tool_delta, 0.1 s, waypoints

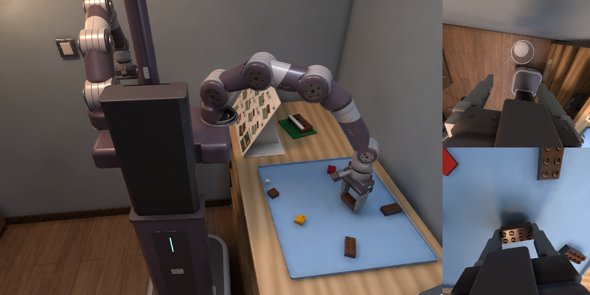R 429 844 758, 0 100 0, 38 0 -92, 62. L -452 689 1331, 0 100 0, 100 0 3, 94. Base. Camera 886, -2 62 79, 100 4 0

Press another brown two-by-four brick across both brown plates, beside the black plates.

R528403483500500501490 L501500500500500500500 B501500500
